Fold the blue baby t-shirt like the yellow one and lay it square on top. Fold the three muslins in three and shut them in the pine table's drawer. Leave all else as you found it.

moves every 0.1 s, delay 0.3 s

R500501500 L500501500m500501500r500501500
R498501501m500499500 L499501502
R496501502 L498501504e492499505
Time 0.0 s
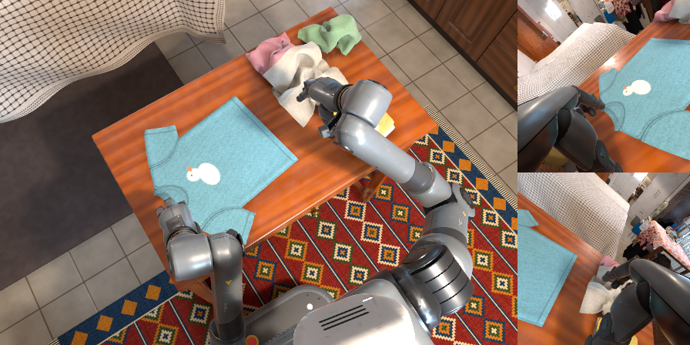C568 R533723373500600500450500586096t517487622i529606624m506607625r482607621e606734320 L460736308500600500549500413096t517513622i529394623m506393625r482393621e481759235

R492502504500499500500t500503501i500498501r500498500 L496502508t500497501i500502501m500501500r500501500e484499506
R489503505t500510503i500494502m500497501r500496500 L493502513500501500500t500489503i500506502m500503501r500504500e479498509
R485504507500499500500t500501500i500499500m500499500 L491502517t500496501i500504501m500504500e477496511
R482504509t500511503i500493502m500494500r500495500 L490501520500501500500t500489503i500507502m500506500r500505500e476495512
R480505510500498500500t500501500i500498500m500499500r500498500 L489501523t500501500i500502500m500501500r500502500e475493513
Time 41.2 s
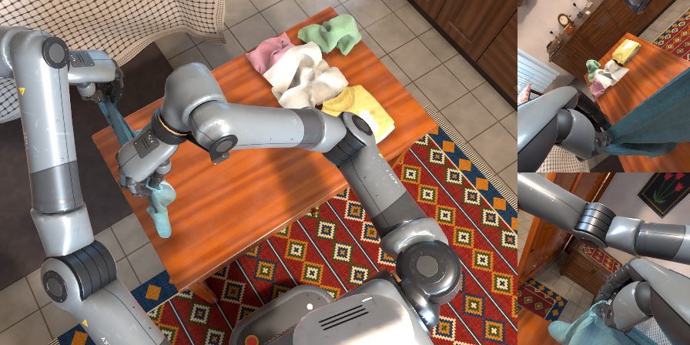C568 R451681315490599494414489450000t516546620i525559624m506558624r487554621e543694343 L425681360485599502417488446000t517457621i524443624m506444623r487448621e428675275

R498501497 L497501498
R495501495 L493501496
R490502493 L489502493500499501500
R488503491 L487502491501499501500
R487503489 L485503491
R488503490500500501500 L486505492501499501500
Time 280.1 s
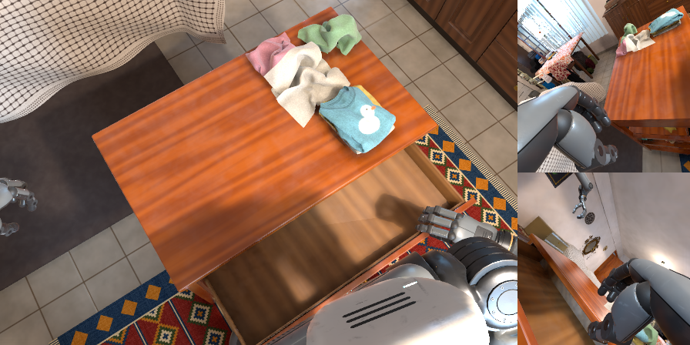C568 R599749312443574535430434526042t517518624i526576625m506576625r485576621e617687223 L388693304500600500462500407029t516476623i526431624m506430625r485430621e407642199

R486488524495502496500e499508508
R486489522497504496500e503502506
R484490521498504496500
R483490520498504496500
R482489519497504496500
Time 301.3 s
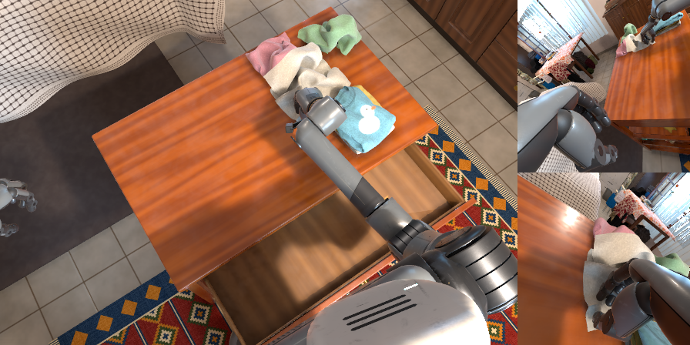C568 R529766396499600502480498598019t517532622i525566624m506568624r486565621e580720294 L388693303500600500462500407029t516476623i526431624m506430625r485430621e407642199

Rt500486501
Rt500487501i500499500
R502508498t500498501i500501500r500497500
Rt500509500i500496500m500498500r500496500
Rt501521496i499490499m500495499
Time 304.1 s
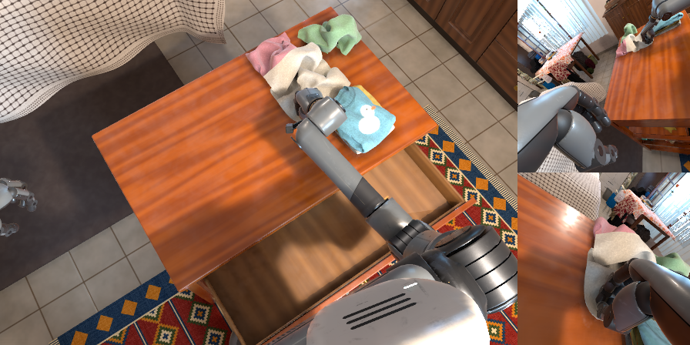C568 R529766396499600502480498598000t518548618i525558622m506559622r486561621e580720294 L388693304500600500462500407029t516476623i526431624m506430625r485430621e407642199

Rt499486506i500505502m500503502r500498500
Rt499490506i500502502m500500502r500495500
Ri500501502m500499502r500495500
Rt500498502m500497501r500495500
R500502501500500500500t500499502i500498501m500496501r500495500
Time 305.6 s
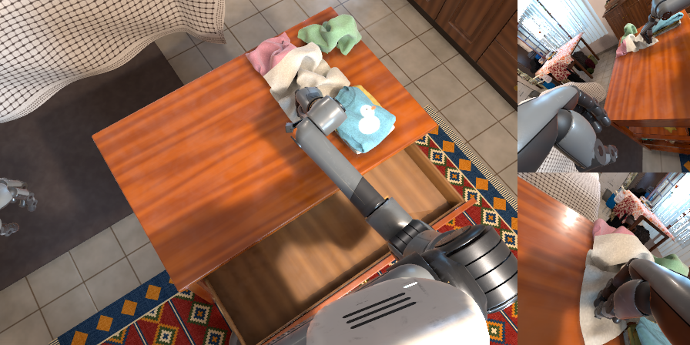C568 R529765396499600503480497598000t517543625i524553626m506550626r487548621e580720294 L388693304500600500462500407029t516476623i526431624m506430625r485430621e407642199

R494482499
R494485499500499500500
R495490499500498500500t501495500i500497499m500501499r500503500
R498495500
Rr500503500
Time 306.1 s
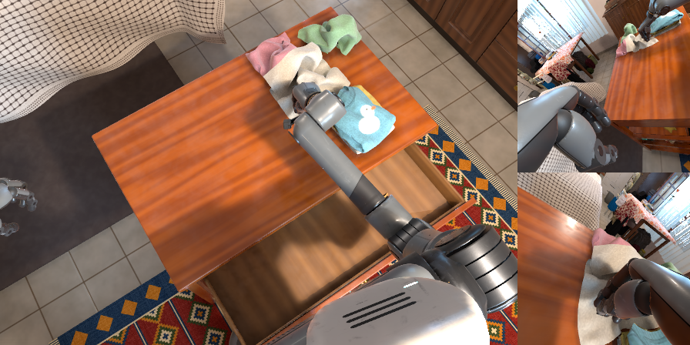C568 R526758396499600503477497597000t516548623i524554625m506550626r487548621e580719295 L388693304500600500462500407029t516476623i526431624m506430625r485430621e407642199

Rt500501499
Rt501506498i500495498m500499499
Rt500503499i500498499
Rt500502499m500500499
R502502500t500499499i500501500m500502500r500502500
R504503500t500497500i500502500m500504501r500503500
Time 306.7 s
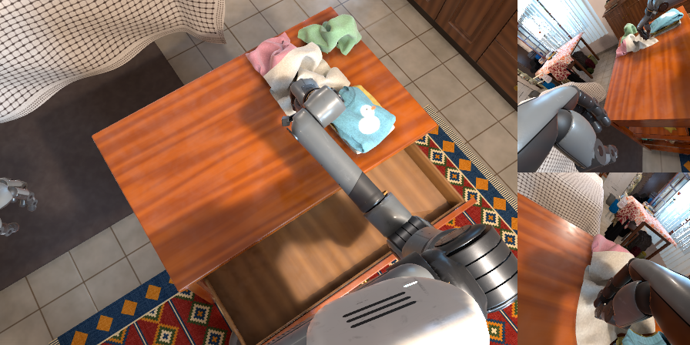C568 R525754396499600503476497597000t516542623i524552625m506551624r487551621e580719296 L388693304500600500462500407029t516476623i526431624m506430625r485430621e407642199

R504503501500499500500t500491500i501509501m500508501r499508500
R504503501t500495500i500504500m500505500r500505500
R504504501500499500500t501492501i501507500m500508500r499508500
R503505500t501497500i500501499m500503500r500503500
R503505500500499500500t500494500i501506500m500506500r499506500
R503504500t500498500i500502500m500502500r500502500
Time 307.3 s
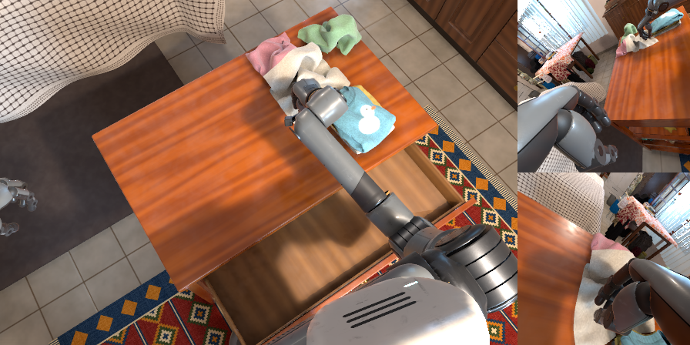C568 R526755396499600503475497597006t516536623i525559625m506557625r486558621e581719296 L388693304500600500462500407029t516476623i526431624m506430625r485430621e407642199

R502504501t500494500i501506500m500506500r499506500
R502505501499499500500t500497500i500503500m500503500r500503500
R502505501t500494500i501506500m500506500r499506500
R502505500t500497500i500503500m500502500r500502500
R501505500t500494500i501506500m500506500r500505500
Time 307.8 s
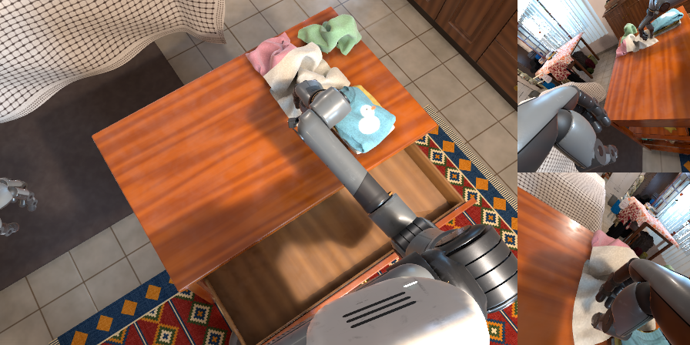C568 R528757396499600503473497596018t517530624i525564625m506564625r486564621e582719295 L388693304500600500462500407029t516476623i526431624m506430625r485430621e407642199

R500506500t500497500i500502500m500503500r500502500
R500506500t500494500i500505500m500506500r499506500
R500506500t500497500i500502500m500502500r500503500
R500506500t500494500i501506500m500505500r499506500
R500507500t500497500i500503500m500502500r500502500
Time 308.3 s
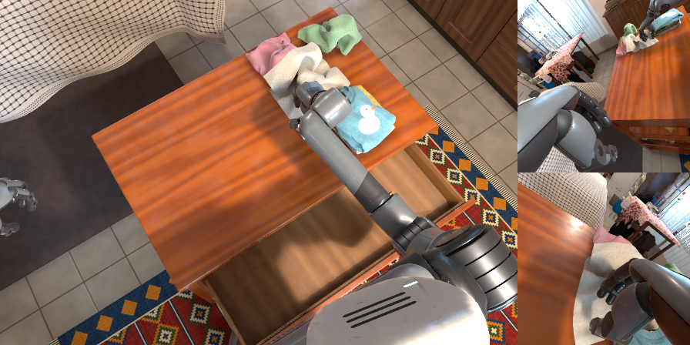C568 R529759396499600502473498596032t517523623i526571625m506571625r485571621e582719296 L388693304500600500462500407029t516476623i526431624m506430625r485430621e407642199

R500508500t500494500i501505500m500506500r500505500
R500507500m500504500
R500504500i500503500
hold
hold
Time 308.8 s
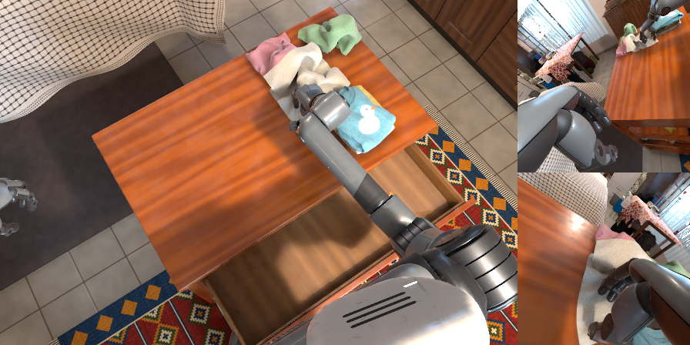C568 R529763396499600502473498596044t517516623i526577625m506577625r485577621e582719295 L388693304500600500462500407029t516476623i526431624m506430625r485430621e407642199

hold
R500502500
R500504500
R500505500
R500506500
R500506500
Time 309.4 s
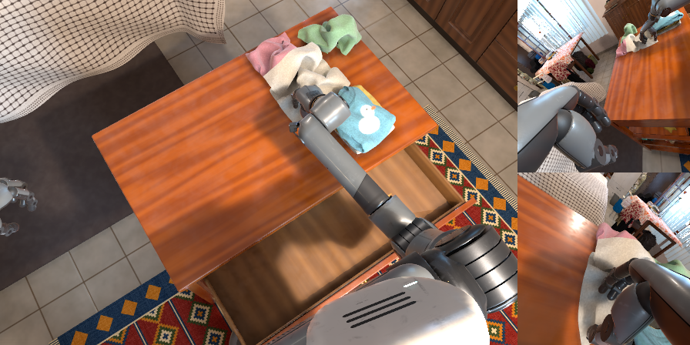C568 R529764396499600502473498596050t516513623i527580625m506580625r484580621e582719295 L388693304500600500462500407029t516476623i526431624m506430625r485430621e407642199

R500505500
R500506500
hold
hold
Rt501502501i500499500m500499500r500499500
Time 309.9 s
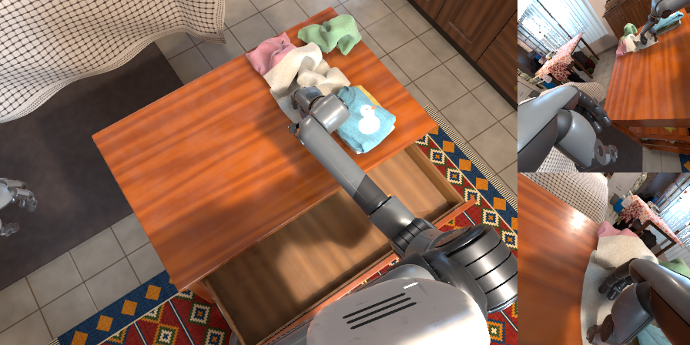C568 R529765396499600502473498596051t516513623i527580625m506580625r484580621e581719295 L388693304500600500462500407029t516476623i526431624m506430625r485430621e407642199

R501506500t501507500i500497500m500498500r501494500
Rt502515498i499493499m500496499
Rt502523496i499489498m500494498
Rt502521496i499489498m500493499r500497500
Rt501514497i499492499m500494499r500496500
R500505499t500503500i500496500m500495500r501494500
Rt500496502i500500501m500497501r501494500
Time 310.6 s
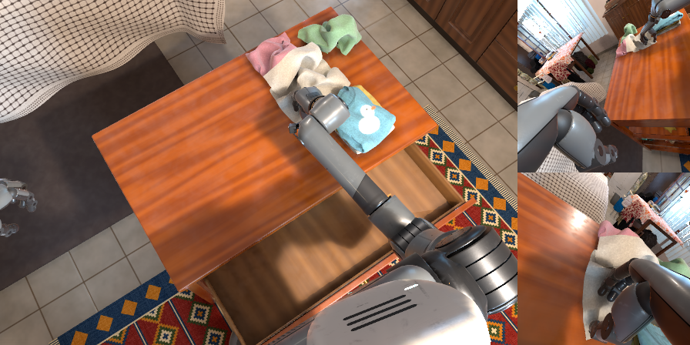C568 R529766396499600501473499596033t517525622i526573624m506576624r485574621e581719295 L388693303500600500462500407029t516476623i526431624m506430625r485430621e407642199

R501506499t499494503r500495500
Rt499494502r500496500
R501507499i500501501m500499501r500497500
Rt499494502
R501508499r500498500
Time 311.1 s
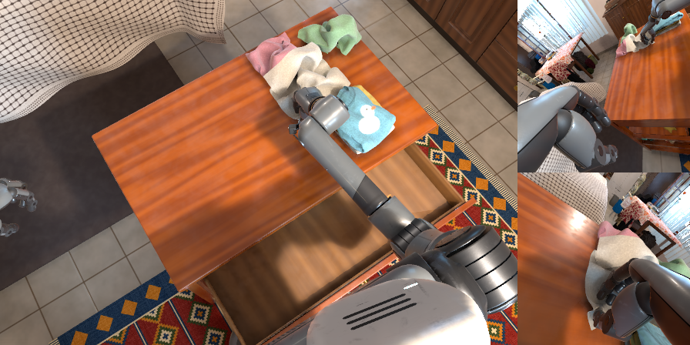C568 R528766396499600503473497596017t518534621i525566623m506569624r486567621e581719295 L388693304500600500462500407029t516476623i526431624m506430625r485430621e407642199

Rt499494501i500502500r500501500
Rt499491501i500504500m500503500r500505500
Rt499488502i501506501m500505500r499509500
R501507498t500488502i501506501r499508500
Rt500487502i500505500m500504500
Rt500487502i500504500
Rt500487502
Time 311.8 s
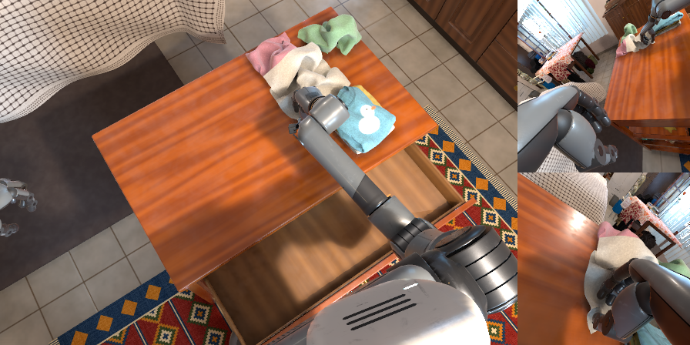C568 R528766397499600503473497596022t517531622i526569624m506570624r486568621e581719295 L388693303500600500462500407029t516476623i526431624m506430625r485430621e407642199

Rt500492501i500500501m500499500r500498500
Rt500499500i500499500m500500501r500496500
R502508499t500508499i500496499m500498500
R502507499t501517497i499491498m500496499
Rt502524493i499488497m500494498
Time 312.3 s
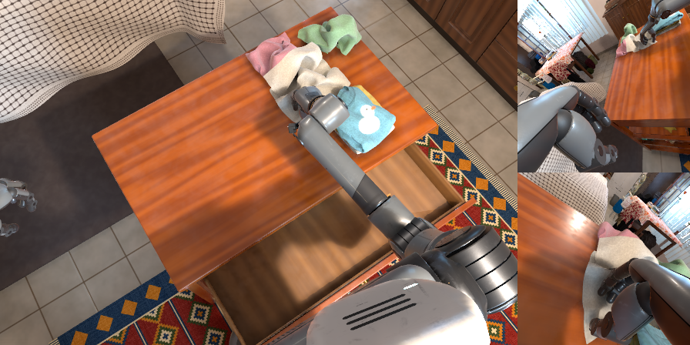C568 R528765397499600502473498596035t517523623i526575625m506574624r485573621e581719295 L388693304500600500462500407029t516476623i526431624m506430625r485430621e407642199

Rt503526490i499486496m500492497r500498500
Rt502516494i499490498m500493499r500497500
Rt500502500i500497500m500496500r500496500
R501505499t499495504i500499501m500499501r500496500
R501506499t499492504i500500501m500500501r500495500
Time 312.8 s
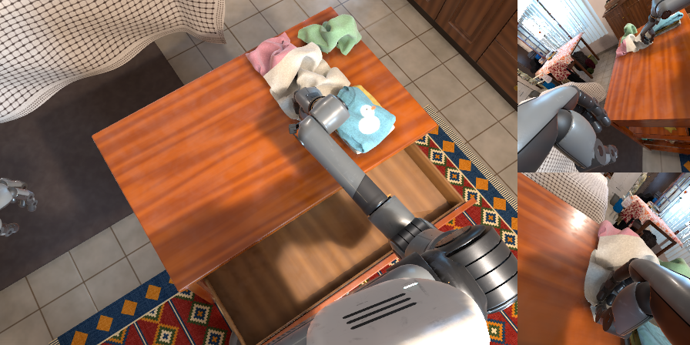C568 R528766396499600502473498596002t519546617i525561622m506567622r485569621e581719295 L388693304500600500462500407029t516476623i526431624m506430625r485430621e407642199

R501507499t499491504i500502501
Rt499492503i500503501m500501501r500497500
Rt500494502
Rt500494502i500504501
Rt499492503i500503502m500501502r500502500
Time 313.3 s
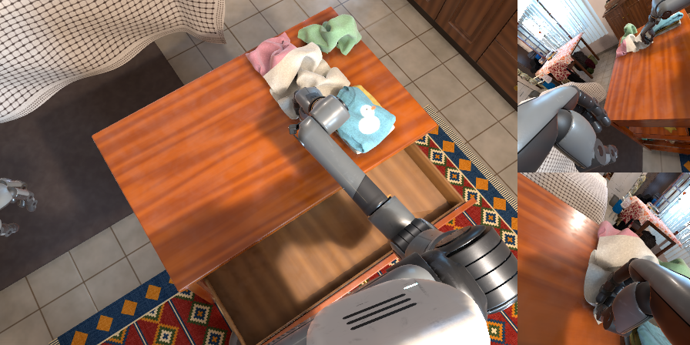C568 R528766397499600503473497596003t518542620i525560622m506563623r486562621e581719295 L388693304500600500462500407029t516476623i526431624m506430625r485430621e407642199

Rt499490503i500503502r500503500
R501508499t499492503i500504502r500501500
Rt500495502i500503501r500499500
R501508499t501505499i500497499m500498499r500496500
Rt502514495i499491497m500495498r500496500
Rt502514495i499491497
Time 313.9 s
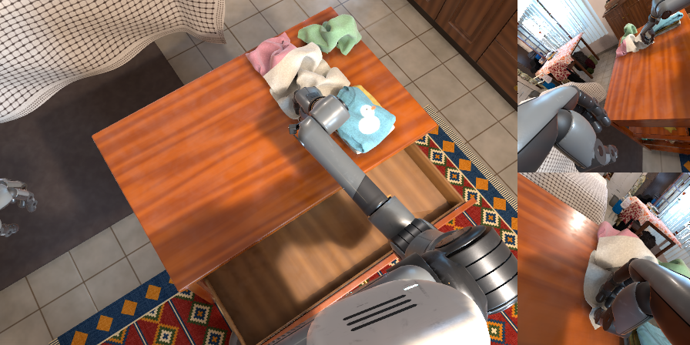C568 R528766397499600503473497596009t517537622i525562624m506563624r486563621e581719295 L388693303500600500462500407029t516476623i526431624m506430625r485430621e407642199

Rt502519491i499488496m500494498
R501506499t503519491i499488496m500495499r500499500
Rt503519490m500495498r500499500
Rt504515492i499487495m500496499r500498500
Rt503513493i499488495m500495498r500497500
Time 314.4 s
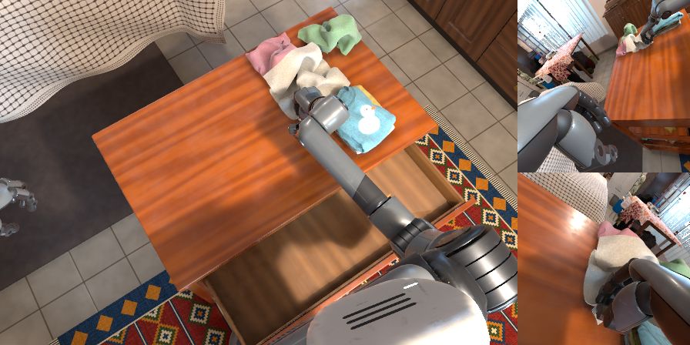C568 R528766397499600503473497596000t517546620i525558622m506558622r486559621e581719295 L388693304500600500462500407029t516476623i526431624m506430625r485430621e407642199

R501507499
Rt504514493i499488495m500495498
hold
Ri499487495
Rm500494498
R501507499499500499500r500499500
Rt505515492
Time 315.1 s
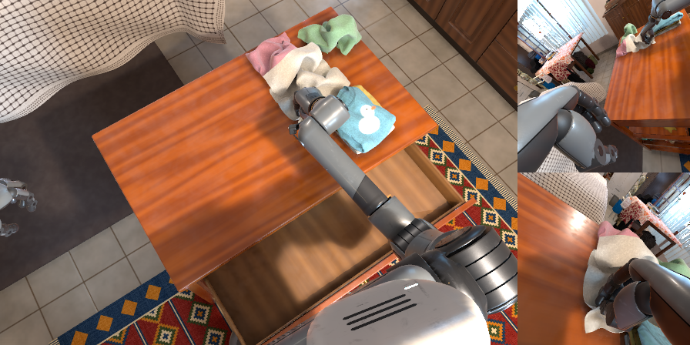C568 R528766397499600503473497596000t516552617i524555623m506556622r487555621e581719295 L388693303500600500462500407029t516476623i526431624m506430625r485430621e407642199

Ri499486494m500494498
hold
R500502501500500500500
R500502500m500493497r500499500
R500502499499500500500
R499499499
R498493500
R496487501
R495483502
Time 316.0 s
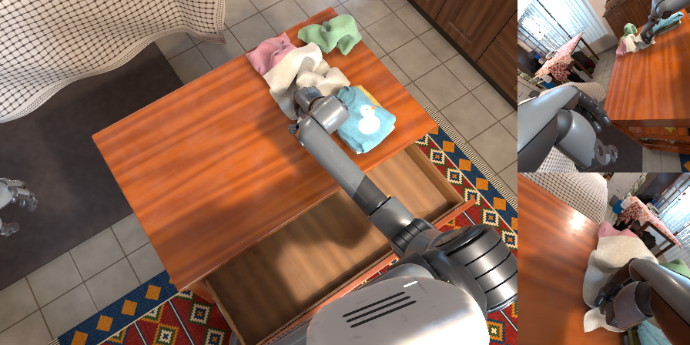C568 R528766396499600503472497596000t516552618i524555623m506556623r487554621e581719295 L388693304500600500462500407029t516476623i526431624m506430625r485430621e407642199

R494481502501500500500
R493481502501499500500
R492482502501498500500
R491481503502497500500
R490482503502497501500
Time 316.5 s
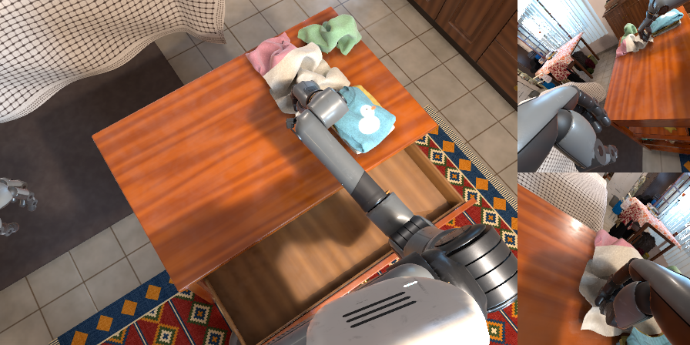C568 R526758397499600503472497596000t516552618i524555623m506556623r487553621e580719296 L388693304500600500462500407029t516476623i526431624m506430625r485430621e407642199

R490483504502496501500
R491485504502496501500
R492488503502497501500
R494492502502497501500
R495495502
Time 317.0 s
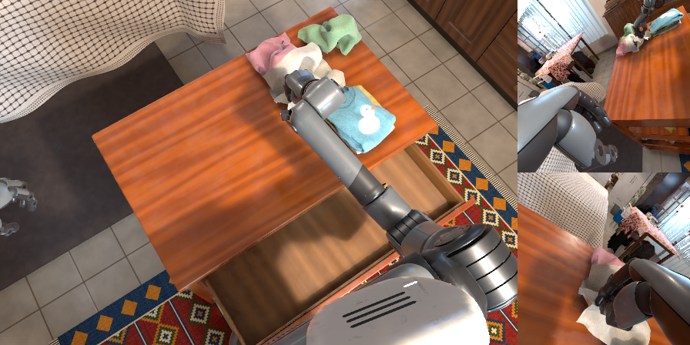C568 R521748399498600506467494594000t516552618i524555623m506556623r487553621e579718300 L388693304500600500462500407029t516476623i526431624m506430625r485430621e407642199

R497497501
R499500500
hold
hold
R500498500501499500500
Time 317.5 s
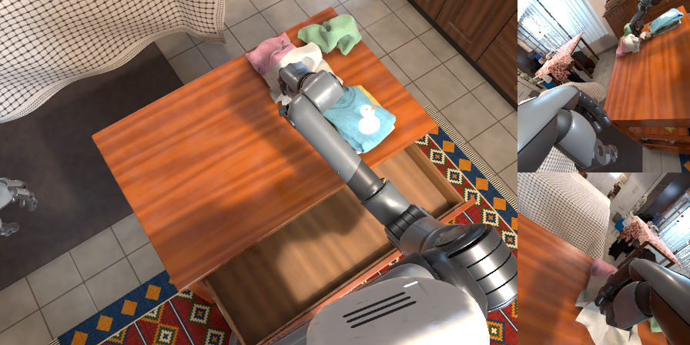C568 R518743400496600508463491593000t516552618i524555623m506556623r487553621e578717302 L388693304500600500462500407029t516476623i526431624m506430625r485430621e407642199

R499494501 L500502500i500499500
R498489502501499501500 L501504500500499500500
R497484502502498501500 L501506500t500501500m500499500
R495479502502497501500 L501506500500499500500
R494476502502497501500 L502507500500498500500t501502500i500499500r500499500
R493475502503497501500 L503507500500498500500
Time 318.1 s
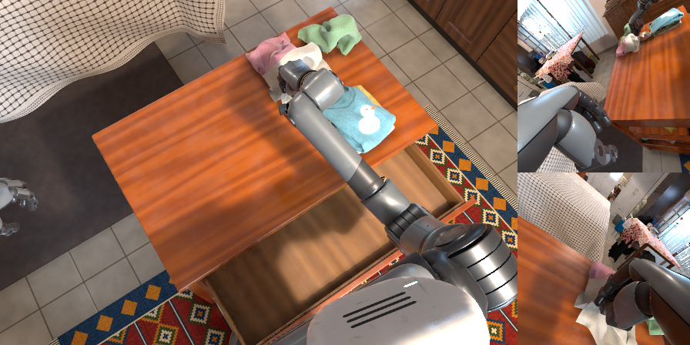C568 R517740400496599510462489592000t516552618i524555623m506556623r487553621e578717302 L389694304500600500463500407030t516476623i526430624m506430625r485430621e407642199

R491474501503496501500 L503507500500498500500t500501500i500499500m500499500r500499500
R490474500502496501500 L503508500500498500500
R490475500502496501500 L503509500500498500500t500501500i500499500m500499500r500499500
R490476499503496502500 L503508500
R489477499503496502500 L504508500500498500500i500499500m500499500r500498500
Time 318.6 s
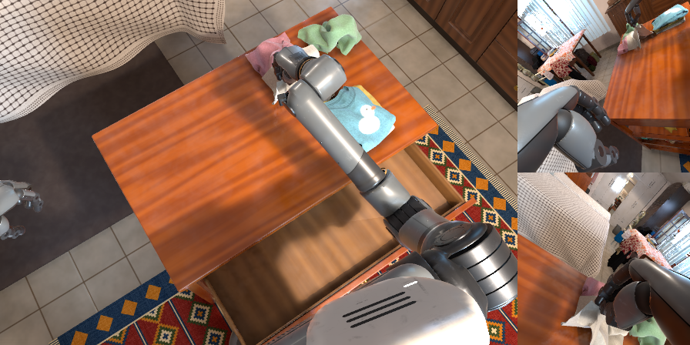C568 R513726402493599514457484589000t516552618i524555623m506556623r487553621e578715306 L390697304500600500466500406033t517478623i526429625m506429625r485429621e408642199

R488478498503495502500 L505508500500498500500t500501500i500499500
R488478498503495502500 L505508500500498500500t500502500i500499500m500499500
R486478497503495502500 L505509500500498500500i500499500m500499500
R484478496503494502500 L505509500501498500500i500498500m500498500r500499500
R482478495503494502500 L506508500500498500500m500499500
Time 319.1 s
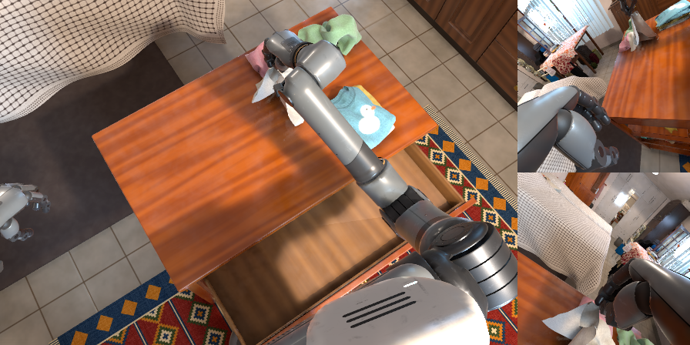C568 R507712401489598519450478584000t516552618i524555623m506556623r487553621e575713311 L392701304500600500469500405035t517479623i526427625m506427625r485427621e408643198

R482480494503495502500t501488506i500502502m500501502r500497500 L506508500500497500500t500501500m500499500r500498500
R488488496t501490506i500499502m500498502r500498500 Lm500499500
R497497499500499500500i500497501m500497501 L502503500
R500501500i499494499
Rt502512495i499490496m500495498
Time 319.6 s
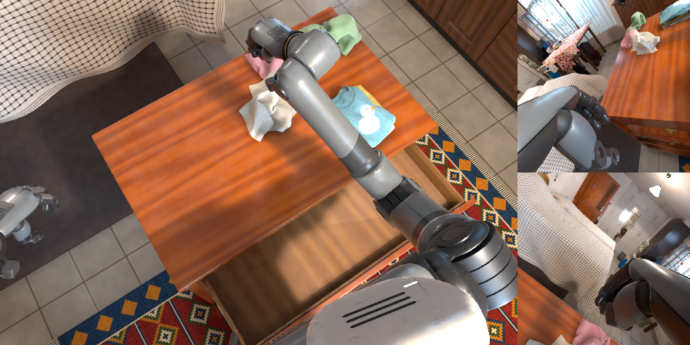C568 R498700399483596523443471577000t516551619i524556624m506556623r487553621e572710315 L395705304500600500474500404038t517481623i526425625m506426625r485425621e408642197

Rt503523490i499486494m500493497
R500502500t503518492i499489495m500495497r500501500
R500504499t502507497i500495498m500498499
R500506499499499499500t501492500i500504500m500505500r499507500
R500508499498499499500t500493501i500502501m500502501r500502500
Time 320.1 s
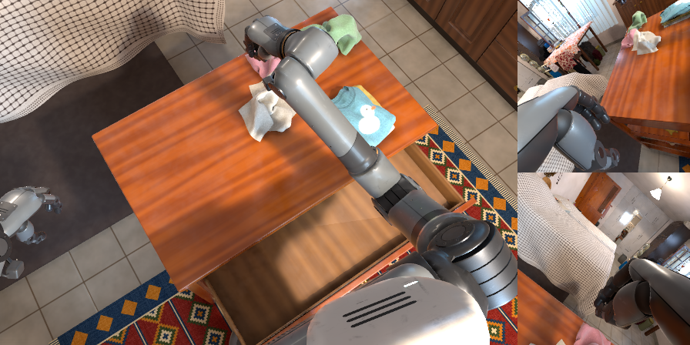C568 R497699399483596523442472576000t516545622i524553625m506552624r487551621e571710316 L395706304500600500474500403039t517481623i526425625m506425625r485424621e408642197

R500512499498499499500t500489501i501507501m500507501r499506500
R499516498498499498500t500495501i500503500m500502500r500502500
R499518498498499498500t500492501i501507500m500507500r499507500
R499519498497499498500t500498501i500502500m500502500r500503500
R499520498497499498500t500495500i500505500m500506500r499506500
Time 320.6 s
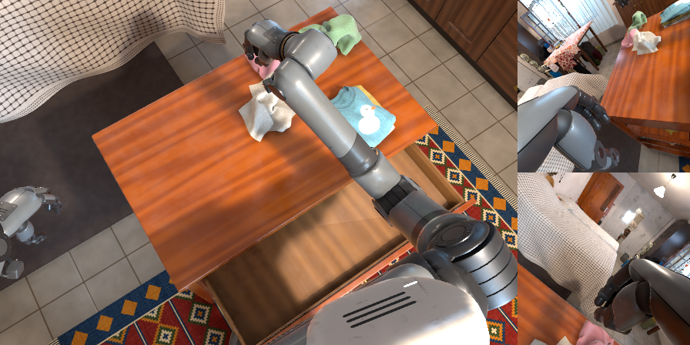C568 R497702398484597521441474576002t516538623i524557625m506556625r487556621e572710315 L395706304500600500474500403039t517481623i526425625m506425625r485424621e408642197

R499521499498499498500t500498500i500502500m500502500r500502500
R499522499498499499500t501495500i500504500m500505500r500505500
R499523498497499498500t500498500m500502500r500502500
R499524498497499498500t500495500i500504500m500505500r500505500
R499524498498499498500t500498500i500502500m500502500r500502500
